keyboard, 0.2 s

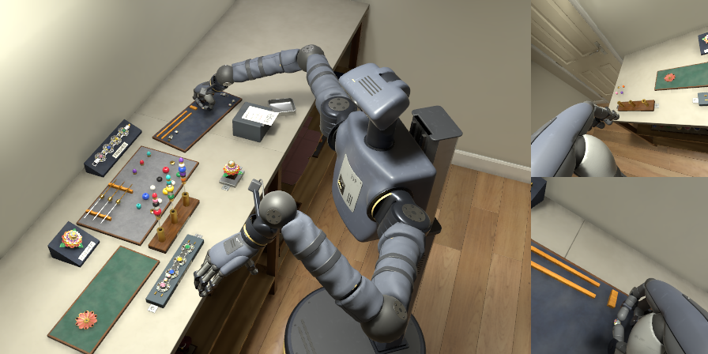R -224 1406 1841, -3 100 2, -77 -3 64, 0, tips 18 34 106, 19 56 108, 7 44 66, -9 41 59, -21 40 53. L -73 1046 782, 0 100 0, 96 0 28, 96, tips 15 12 123, 21 -106 124, 4 -106 125, -13 -107 122, -28 -104 102. Base. Camera 1420, 1 69 72, 100 -1 0

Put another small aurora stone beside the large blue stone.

R> a1 r17 s7 x1
